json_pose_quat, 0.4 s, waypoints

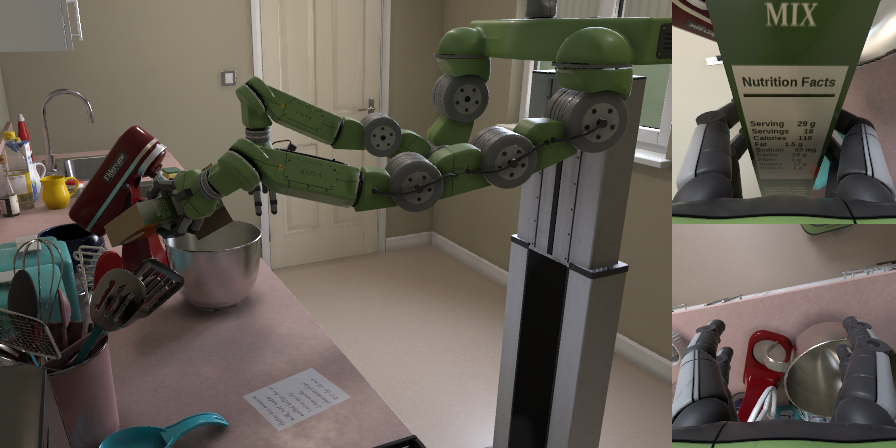R 548 -348 212, -4 -7 -100, 16 98 -8, 126, tips 18 -74 147, 18 74 147, -18 74 147, -18 -74 147. L 807 -171 259, 50 -70 -50, -20 47 -86, 40, tips 19 29 146, 18 -27 146, -18 -26 146, -18 30 147. Camera 948 1015 619, -38 -87 -32, -91 40 0
{"right": {"position": [0.548, -0.348, 0.212], "rotation": [0.016, -0.080, -0.996, 0.037], "gripper": 0.126, "thumb": [0.018, -0.074, 0.147], "index": [0.018, 0.074, 0.147], "middle": [-0.018, 0.074, 0.147], "ring": [-0.018, -0.074, 0.147]}, "left": {"position": [0.807, -0.171, 0.259], "rotation": [0.180, -0.217, 0.839, -0.466], "gripper": 0.040, "thumb": [0.019, 0.029, 0.146], "index": [0.018, -0.027, 0.146], "middle": [-0.018, -0.026, 0.146], "ring": [-0.018, 0.030, 0.147]}}

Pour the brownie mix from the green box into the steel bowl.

{"right": {"position": [0.548, -0.348, 0.213], "rotation": [0.015, -0.084, -0.996, 0.037]}, "left": {"position": [0.804, -0.186, 0.277], "rotation": [0.240, -0.112, 0.852, -0.451], "gripper": 0.026, "thumb": [0.018, 0.016, 0.143], "index": [0.018, -0.010, 0.141], "middle": [-0.018, -0.010, 0.141], "ring": [-0.018, 0.014, 0.142]}}
